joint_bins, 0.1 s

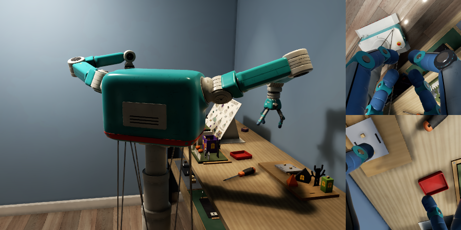R joints 41 115 -54 122 105 -68 -31, 298 -495 263, 0 1 -100, 61 80 1, 79, tips 0 -50 123, 97 0 108, 0 43 123, -97 0 108. L joints 76 77 -54 119 104 -100 -97, 380 304 358, -1 1 -100, 92 38 0, 20, tips 0 17 123, 17 0 123, 0 -17 123, -17 0 123. Torso joints 555. Base. Camera -1259 -485 658, 93 30 -23, 31 -95 0

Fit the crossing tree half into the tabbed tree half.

121 134 117 121 130 143 118 125 128 130 128 128 128 128 128 126 128 128 128 128 128 128 128 128 128 128 128 42 128 128 128 128 128 128 128 128 128 128 128 128 128 128 128 128
